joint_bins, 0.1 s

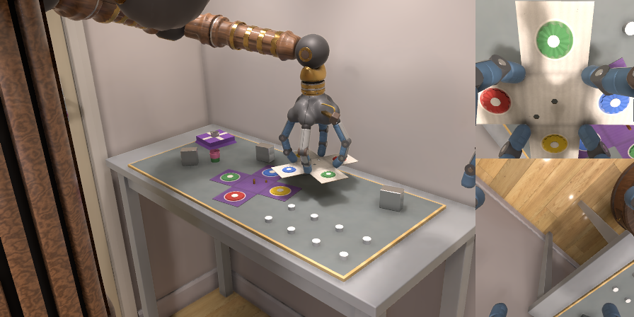R joints 91 106 -109 117 96 -66 -68, 482 -572 242, 0 0 -100, 0 100 0, 195, tips 0 -110 179, 109 0 179, 0 109 179, -109 0 179. L joints 26 74 -101 97 -108 81 -83, 643 12 95, 1 -1 -100, -92 -40 -1, 93, tips 0 54 179, 58 0 179, 0 -58 179, -58 0 179. Torso joints 388. Camera -241 -773 598, 57 72 -39, 76 -64 -7

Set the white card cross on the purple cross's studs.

128 128 128 128 128 128 128 255 128 128 128 128 128 128 128 128 128 128 128 128 135 130 123 137 127 126 108 102 128 128 128 128 128 128 128 128 128 128 128 128 128
